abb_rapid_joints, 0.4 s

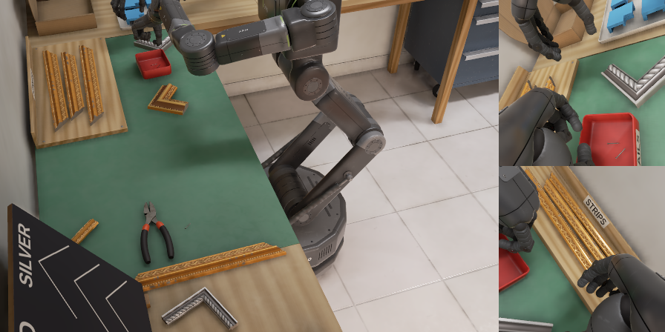R joints 78 81 -77 107 89 -54 0, 455 -376 142, 0 0 -100, 90 43 0, 60, tips 15 9 124, 21 84 126, 4 84 125, -13 85 121, -28 87 109. L joints 80 -6 -87 82 56 -62 38, 420 -226 95, 0 0 -100, -58 81 0, 7, tips 17 -31 106, 18 -64 108, 6 -44 74, -10 -40 66, -21 -39 60. Torso joints 316. Base. Camera 604 1477 1109, -22 -70 -69, -95 30 0
T_ROB_R: MoveAbsJ [78.3,81.5,-76.7,107.1,88.6,-53.7,-0.4], vmax, fine, tool0;
T_ROB_R: g_MoveTo 59.8;
T_ROB_R: Set_thumb [14.9,9.1,124.4];
T_ROB_R: Set_index [21.1,83.9,125.5];
T_ROB_R: Set_middle [3.6,84.0,125.4];
T_ROB_R: Set_ring [-12.6,84.9,121.4];
T_ROB_R: Set_little [-27.9,86.8,109.3];
T_ROB_L: MoveAbsJ [79.6,-5.6,-86.6,82.2,55.7,-62.1,37.8], vmax, fine, tool0;
T_ROB_L: g_MoveTo 7.2;
T_ROB_L: Set_thumb [17.5,-31.4,106.1];
T_ROB_L: Set_index [17.8,-63.7,107.9];
T_ROB_L: Set_middle [6.3,-43.5,74.2];
T_ROB_L: Set_ring [-10.0,-39.9,65.9];
T_ROB_L: Set_little [-21.2,-39.1,59.6];
Set_torso [315.7];
Set_base [0.0,0.0,0.0];

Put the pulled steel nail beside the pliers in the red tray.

T_ROB_R: Set_thumb [14.9,8.6,124.6];
T_ROB_R: Set_middle [3.6,84.2,125.4];
T_ROB_R: Set_ring [-12.6,85.1,121.2];
T_ROB_L: MoveAbsJ [79.6,-5.6,-86.6,82.1,55.7,-62.1,37.8], vmax, fine, tool0;
T_ROB_L: g_MoveTo 55.3;
T_ROB_L: Set_thumb [18.6,-1.2,124.1];
T_ROB_L: Set_index [17.0,-95.1,125.7];
T_ROB_L: Set_middle [4.1,-70.8,115.5];
T_ROB_L: Set_ring [-12.0,-53.7,104.1];
T_ROB_L: Set_little [-21.2,-42.0,85.3];
